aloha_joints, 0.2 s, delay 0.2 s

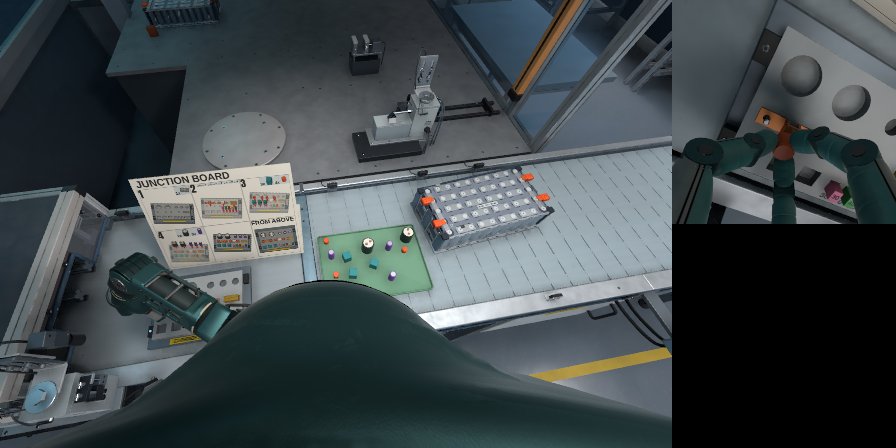R joints -58 26 72 24 -66 141, 315 445 79, 0 -1 -100, 5 -100 1, 12, tips 0 -15 152, 12 7 152, -12 7 152. Torso joints 816. Base. Camera 96 -5 843, 50 -4 -87, -8 -100 0
[-1.006, 0.457, 1.254, 0.412, -1.152, 2.467, 0.08, 0.000, -0.015, 0.152, 0.012, 0.007, 0.152, -0.012, 0.007, 0.152, 0.816, 0.000, 0.000, 0.000]

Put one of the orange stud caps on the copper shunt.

[-1.023, 0.517, 1.113, 0.447, -1.081, 2.405, 0.00, 0.000, -0.006, 0.147, 0.001, -0.001, 0.145, -0.001, -0.001, 0.145, 0.816, 0.000, 0.000, 0.000]
